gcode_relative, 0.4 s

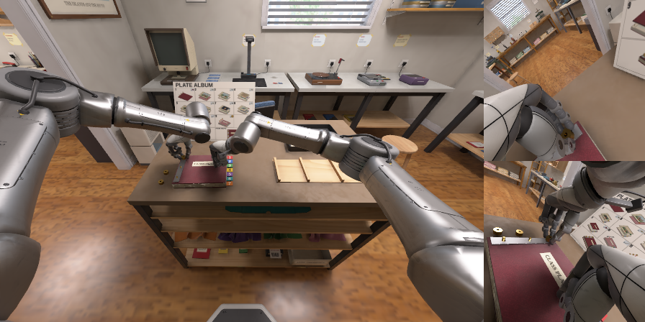R 634 107 44, 0 19 -98, 76 63 12, 0, tips 22 48 87, 18 54 135, 7 47 80, -11 44 72. L 689 260 52, 0 0 -100, -10 -99 0, 12, tips 16 -35 134, 26 -63 136, 6 -65 135, -11 -43 67. Base. Head 0 42. Camera 139 -1 517, 74 0 -67, 0 -100 0

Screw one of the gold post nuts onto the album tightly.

T1 G91 G1 X-0.2 Y0.4 Z0.1
T2 G91 G1 X-0.2 Y-0.1 Z0.2 A-0.1 B0.0 C-48.4 S0.0
T2 M100 (thumb) 0.4 0.9 0.5
T2 M100 (ring) 0.0 -1.0 -2.7
